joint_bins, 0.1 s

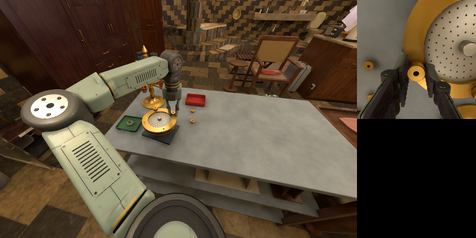R joints -53 110 83 101 69 93 -46, 713 -2 122, 0 0 -100, 6 100 0, 22. Torso joints 591. Base. Head -3 44. Camera 238 -5 524, 72 -4 -69, -5 -100 0

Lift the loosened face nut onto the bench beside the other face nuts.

129 128 129 127 128 128 84 0 128 128 128 128 128 128
